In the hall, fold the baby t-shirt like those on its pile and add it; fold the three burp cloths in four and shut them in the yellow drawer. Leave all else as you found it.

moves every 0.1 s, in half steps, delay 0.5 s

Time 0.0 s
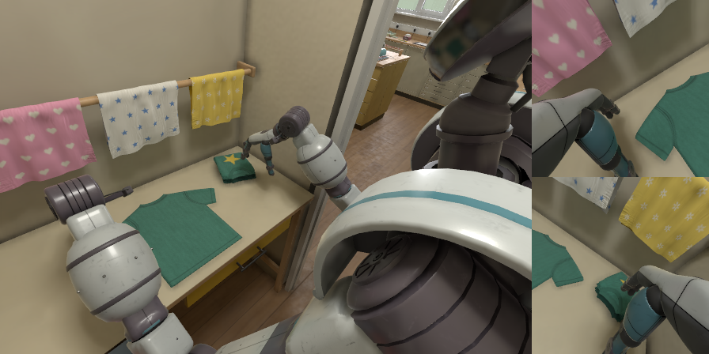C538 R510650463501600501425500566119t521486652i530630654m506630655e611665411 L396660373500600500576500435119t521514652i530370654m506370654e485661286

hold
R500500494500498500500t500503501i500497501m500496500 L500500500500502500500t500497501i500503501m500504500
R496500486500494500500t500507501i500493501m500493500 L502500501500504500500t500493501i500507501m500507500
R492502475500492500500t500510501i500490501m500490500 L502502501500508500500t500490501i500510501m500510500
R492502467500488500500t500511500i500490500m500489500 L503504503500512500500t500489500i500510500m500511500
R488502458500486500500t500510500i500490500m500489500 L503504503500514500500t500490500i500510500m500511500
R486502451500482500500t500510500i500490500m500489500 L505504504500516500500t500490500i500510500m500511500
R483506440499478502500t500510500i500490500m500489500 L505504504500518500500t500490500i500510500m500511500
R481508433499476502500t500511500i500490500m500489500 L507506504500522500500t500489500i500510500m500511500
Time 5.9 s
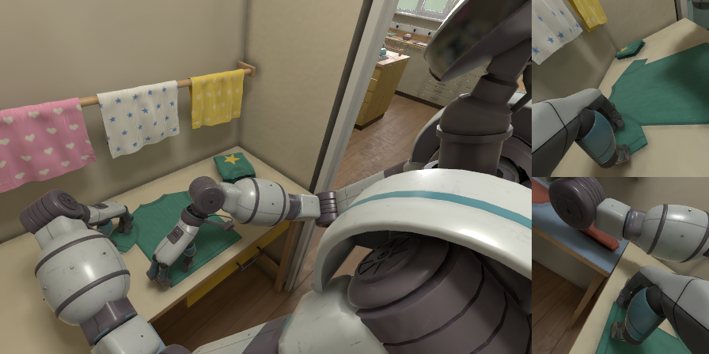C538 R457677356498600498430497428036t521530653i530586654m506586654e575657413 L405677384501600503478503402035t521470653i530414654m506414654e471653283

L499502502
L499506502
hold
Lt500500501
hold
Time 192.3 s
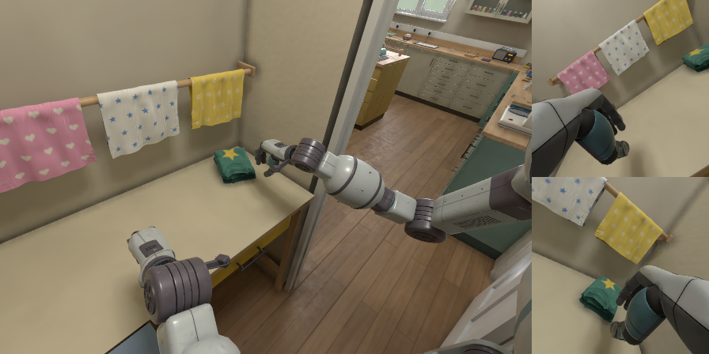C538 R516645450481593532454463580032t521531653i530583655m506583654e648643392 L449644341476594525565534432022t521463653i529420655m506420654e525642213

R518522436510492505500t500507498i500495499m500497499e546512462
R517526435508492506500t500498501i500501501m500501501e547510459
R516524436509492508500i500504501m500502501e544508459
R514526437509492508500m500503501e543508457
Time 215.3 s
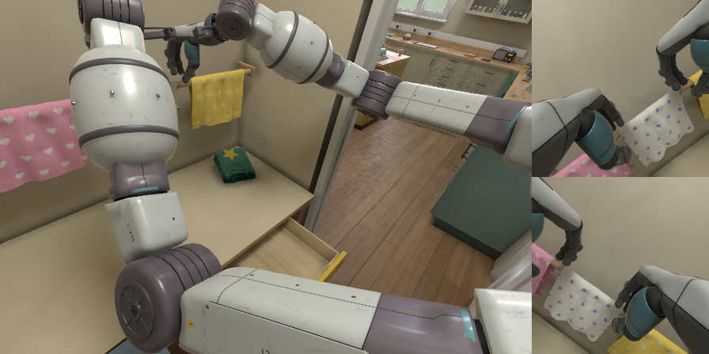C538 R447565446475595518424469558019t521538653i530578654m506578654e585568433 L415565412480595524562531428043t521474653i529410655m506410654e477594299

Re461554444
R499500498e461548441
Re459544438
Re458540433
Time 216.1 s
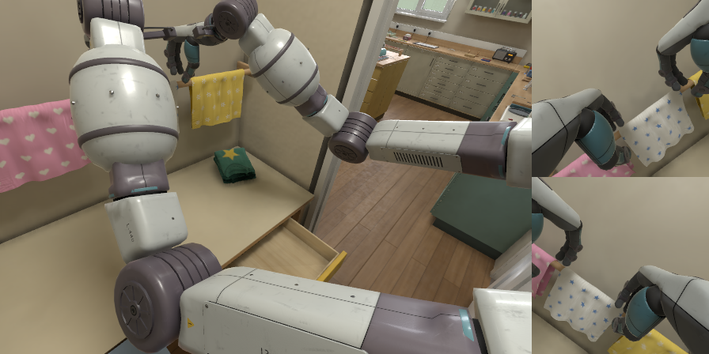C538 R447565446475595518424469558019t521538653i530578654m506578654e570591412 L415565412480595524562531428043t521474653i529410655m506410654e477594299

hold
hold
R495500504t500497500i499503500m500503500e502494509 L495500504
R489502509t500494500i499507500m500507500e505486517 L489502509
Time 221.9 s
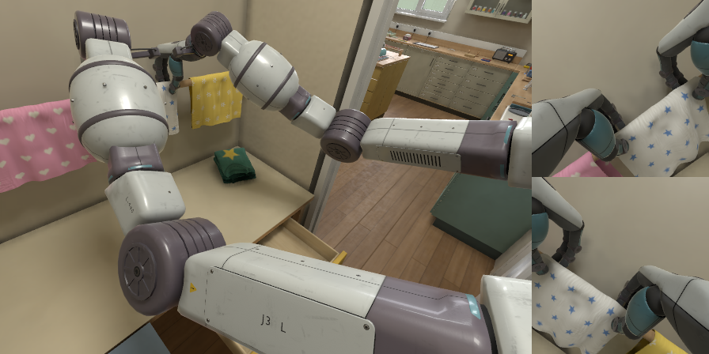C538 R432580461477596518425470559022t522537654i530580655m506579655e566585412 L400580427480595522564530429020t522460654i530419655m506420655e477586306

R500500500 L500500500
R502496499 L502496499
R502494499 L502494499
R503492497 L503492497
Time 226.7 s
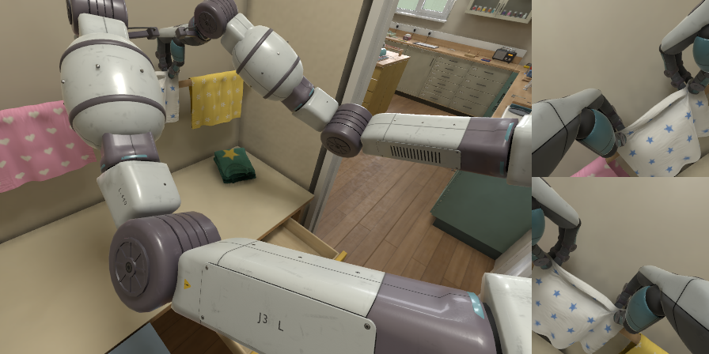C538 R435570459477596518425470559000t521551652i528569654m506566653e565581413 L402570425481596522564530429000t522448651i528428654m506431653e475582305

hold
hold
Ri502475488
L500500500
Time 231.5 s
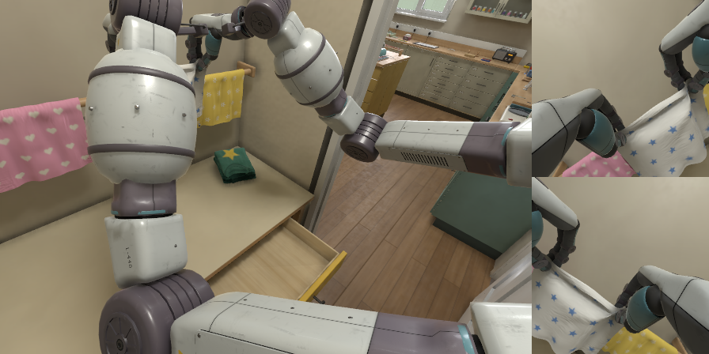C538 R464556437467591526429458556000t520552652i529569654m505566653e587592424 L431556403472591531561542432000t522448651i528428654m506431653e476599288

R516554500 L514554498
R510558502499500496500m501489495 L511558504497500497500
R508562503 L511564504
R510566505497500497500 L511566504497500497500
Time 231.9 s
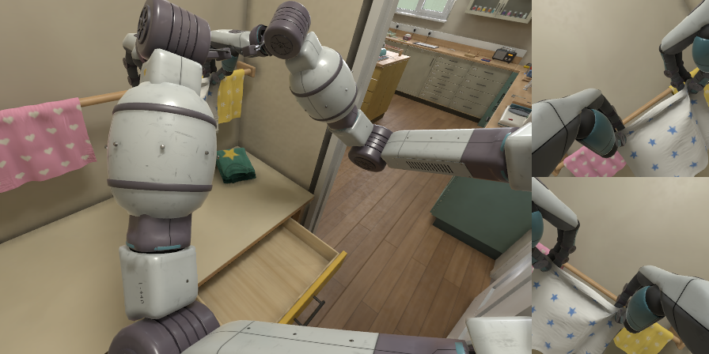C538 R473563431465590527429456555000t521552652i532568655m505566653e596600424 L441563397471590533560544433000t522448651i528428654m506431653e479608281

R511570504 L510568505
R508564506499500498500e534526494 L508562506499500498500
R505562509499500498500 L505562509499500498500
R501560513497500497500 L501560513497500497500
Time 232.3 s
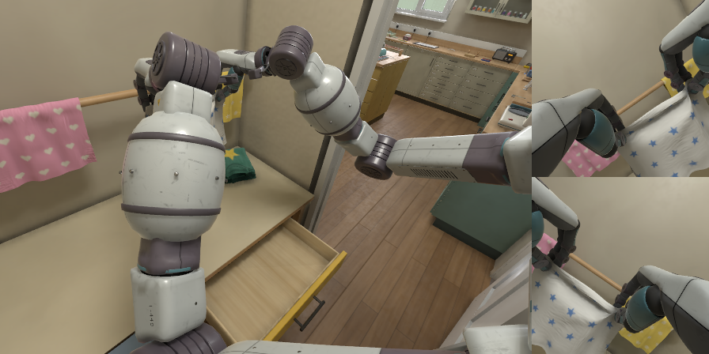C538 R476575431467591526429458556000t521552652i533568655m505565653e602607422 L444575397472591531561542433000t522448651i528428654m506431653e483614277

R496560517496500495500t505534484 L496560517496500495500
R491556524496500495500 L490556522
R487554527497500497500 L486554526496500498500
R484556530497500497500t505534483i496475488 L481554530496500498500
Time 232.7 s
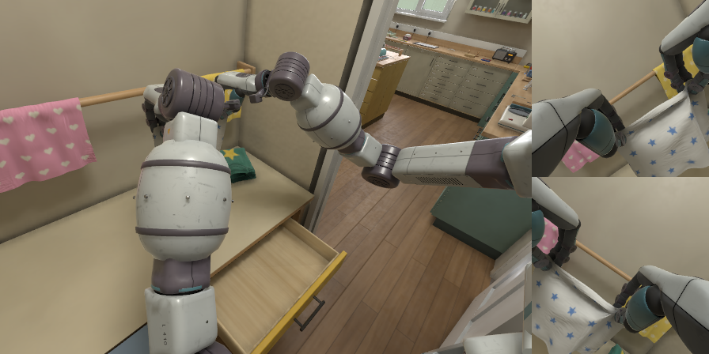C538 R478589433468591525428459556000t521552652i533567655m505565653e609613420 L445589398473591530561541432000t522448651i528428654m506431653e488621274

R481556530497500497500 L480554531496500495500
R480552528497500497500e499500498 L480552531
R480548528497500497500m502489495 L480548528497500497500
R483544526497500497500i499474488 L483546523497500497500
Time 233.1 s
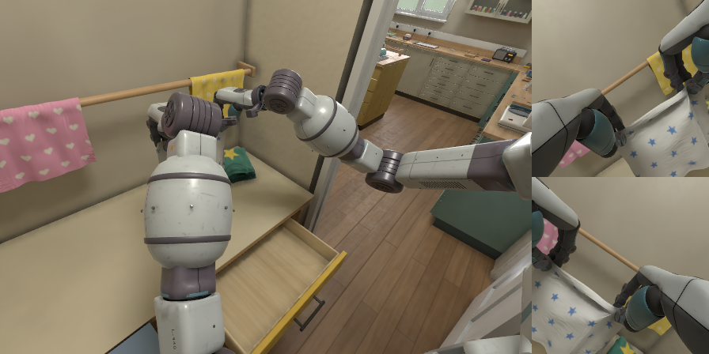C538 R476601437471593523427463557000t521552652i533568655m505565653e612616419 L444601403475593528562537431000t522448651i528428654m506431653e491624274

R486544520497500497500 L486542520497500497500e499500508
R489538518 L486538518
R488532516499500498500 L488532516499500498500
R489528515 L489530515
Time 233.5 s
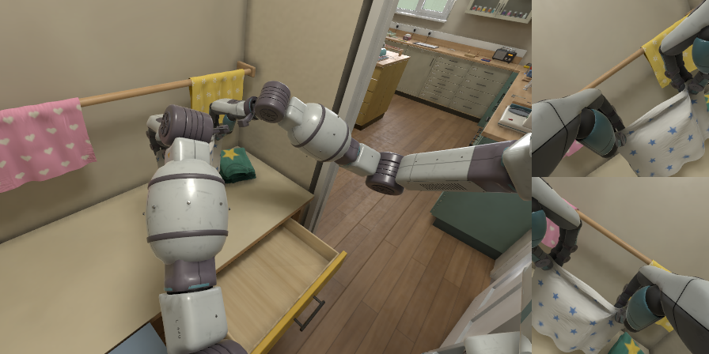C538 R472612443473594521426466558000t520553652i530569655m505565653e611617418 L440613409478594525563534430000t522448651i528428654m506431653e493624278

R489526512499500498500 L489528512499500498500
R492526509 L492526509
R494520508499500498500 L494518508
R495516507 L492514507499500498500
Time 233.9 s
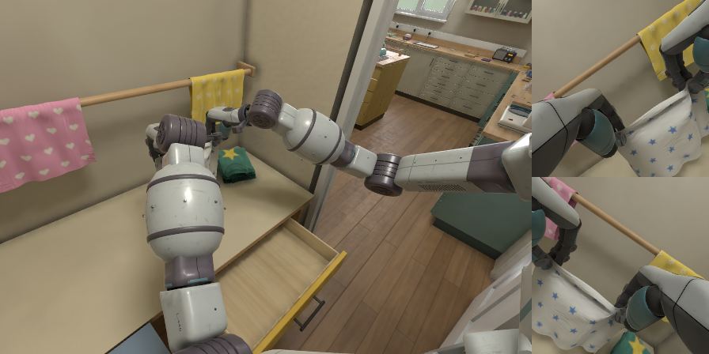C538 R469621447475595519425469559000t520552652i530568655m505565653e610618417 L437621413480595523563531429000t522448651i528428654m506431653e493624280

R495512507 L494512505
hold
hold
L500500500
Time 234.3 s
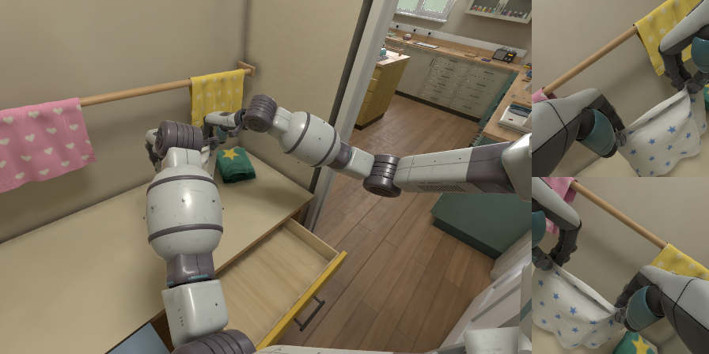C538 R467626450477596518425471559000t520552652i530568655m505565653e609618416 L435626415480595523564530429000t522448651i528428654m506431653e494624282

hold
hold
hold
hold
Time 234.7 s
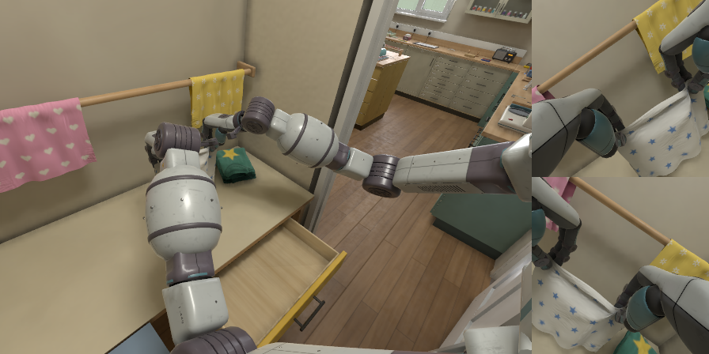C538 R467628450477596518425471559000t520552652i530568655m505565653e609618416 L434628416481596522564529429000t522448651i528428654m506431653e494624282

R500500500
hold
hold
hold
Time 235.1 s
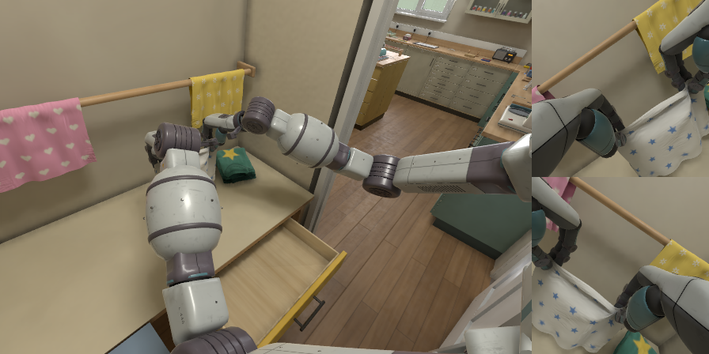C538 R467628450477596518425471559000t520552652i530568655m505565653e609618416 L434628416481596522564529429000t522448651i528428654m506431653e494624282

hold
hold
hold
hold
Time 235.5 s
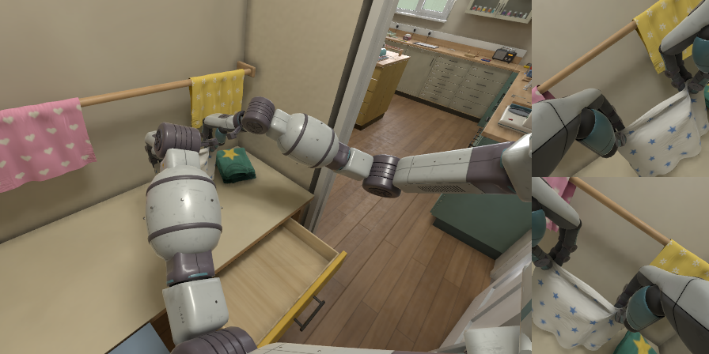C538 R467628450477596518425471559000t520552652i530568655m505565653e609618416 L434628416481596522564529429000t522448651i528428654m506431653e494624282

R500508500 L500508500
R502518499 L502518499
R505528496 L505528496
R506530495 L506530495
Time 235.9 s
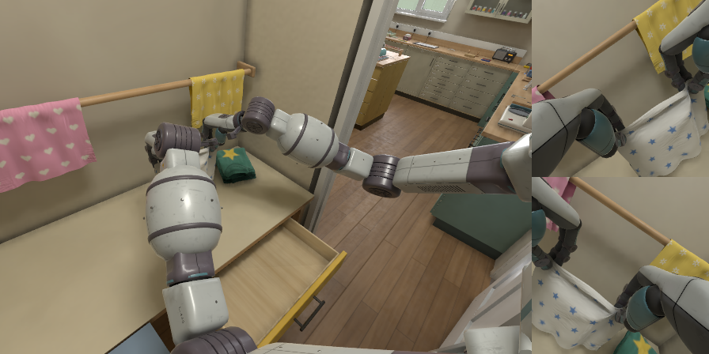C538 R467628450477596518425471559000t520552652i530568655m505565653e609618416 L434628416481596522564529429000t522448651i528428654m506431653e494624282

R512530489 L509528489
R520528483 L518528481
R529524472e533514495 L529526472
R536520466 L538520464
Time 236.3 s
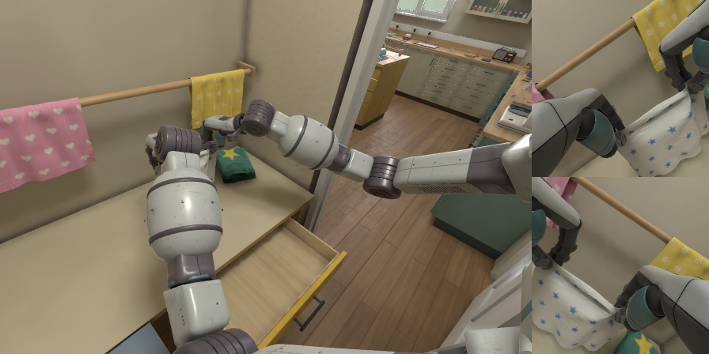C538 R467631450477596518425471559000t520552652i530568655m505565653e609620415 L435631416481596522564529429000t522448651i528428654m506431653e495625281

R539518463 L539518463
R539522463 L539522463
R536522466 L536520466
R535522467 L535520467
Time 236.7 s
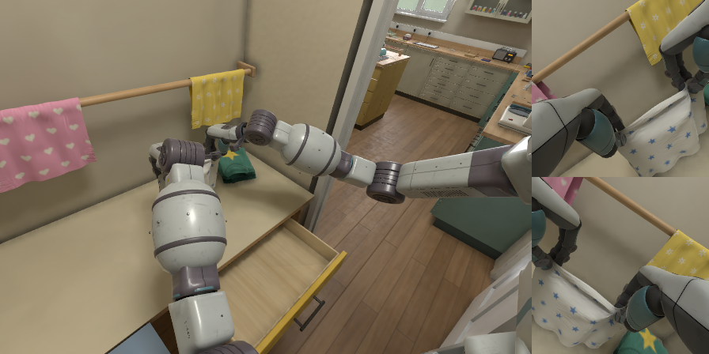C538 R471637446477596518425471559000t520552652i530568655m505565653e614623413 L439637412481596522564529429000t522448651i528428654m506431653e498629277

R535526467 L533526468498500501500e517518459
R533528468500500500500 L533528468500500503500e518518457
R535528470501500502500 L535528470501500502500
R535530470 L535530470
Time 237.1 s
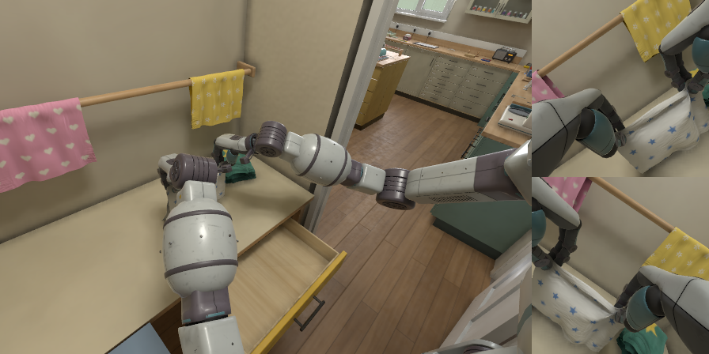C538 R479641439476595518425470559000t520552652i530568655m505565653e623628410 L447641404481596522564530429000t522448651i528428654m506431653e503635268

R533532471501500502500 L532532470501500502500
R530532471e536514487 L530534471
R530534471e536512487 L530536471
R530534471e536514484 L532534472
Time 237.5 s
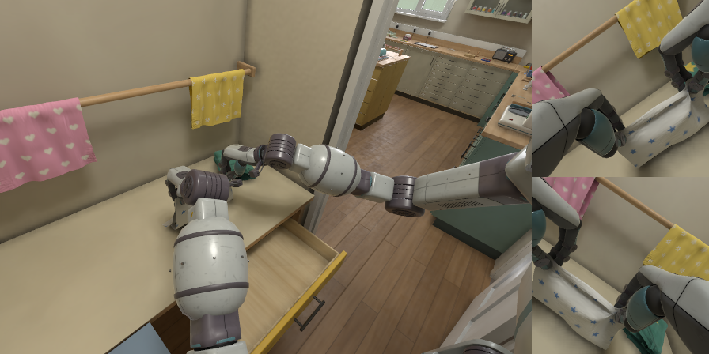C538 R486647432476595519425469559000t520552652i530568655m505565653e631632407 L454647398480595523563531429000t522448651i528428654m506431653e507639259

R532536472501500502500e538516480 L532534472501500502500
R530538471e537516478 L530536471
R530536471503500503500e536514477 L530536471501500502500
R529534472 L529534472503500503500
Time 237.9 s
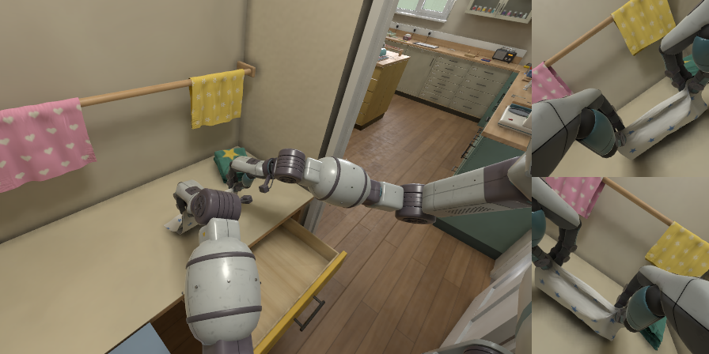C538 R493654426475595519425468559000t520552652i530568655m505565653e639635404 L461654391479595524563532429000t522448651i528428654m506431653e513643251

R530538471501500502500 L529538472503500503500
R530538471503500503500 L529538472504500502500
R530536474 L527534473
R529534475501500502500 L529534475501500502500
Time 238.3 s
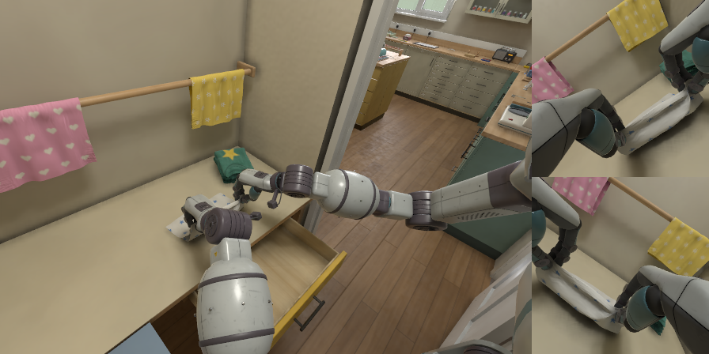C538 R499661420473594520426466558000t520552652i530568655m505565653e647639399 L467661385478594525563533430000t522448651i528428654m506431653e519646243

R524526479501500502500 L524526479
R520524480501500502500 L521524482501500502500
R514518485 L514518485
R511514491 L509514489e508500485
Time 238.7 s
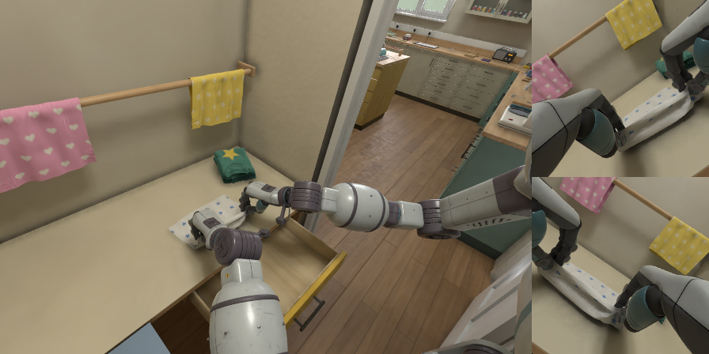C538 R506669414472593522427464558000t520552652i530568655m505565653e655642393 L473669380477593527562536430000t522448651i528428654m506431653e527648235

R505506496 L505506496e502498493
Le500500497
R500502500
L500502500500500500500
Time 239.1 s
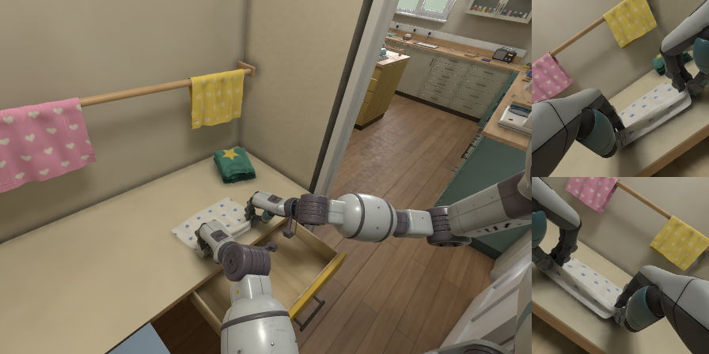C538 R510674410471593522427463557000t520552652i530568655m505565653e660643389 L478674375475593528562537431000t522448651i528428654m506431653e532649230

hold
hold
hold
R499500498501500502500t505525488i499481491m501495496 L501500502t503479491i501517494m500505498
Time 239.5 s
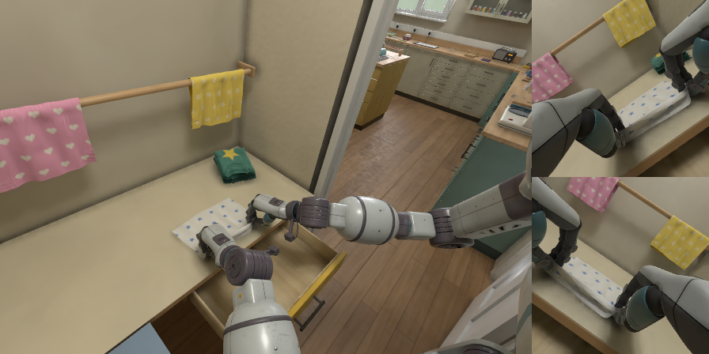C538 R510675409471593522427463557000t520552652i530568655m505565653e661644388 L478675375476593528562537431000t522448651i528428654m506431653e533649229

Rt503502497i500499497m500508499 Lt501500498i502502498m500494500
R499500498t501482501i500514500m500519501 L501500502t499519502i502489500m500485501
Rt502476502i500517500m500518501 Lt499523503i501485501m500484502
R500498500t501477503i500517501m500515502 L500498500t499521503i500486502
R501488502497498497500t500490501i500507500m500506501e499490520 L500488497497500497500t500509501i500494501
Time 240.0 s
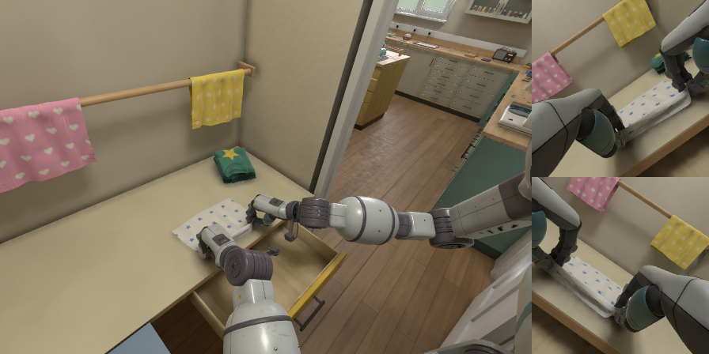C538 R510674409471593523427463557000t520552652i530568655m505565653e661644388 L478675375475593528562537431000t522448651i528428654m506431653e533649229

R504478502496496493500 L499474496493502495500t500502500i500499500
R505466506494494490500i500499500 L499464496491504492500
R505462503489492488500t500501500 L499464498488508489500
R503466503491484487500 L495470510485516489500
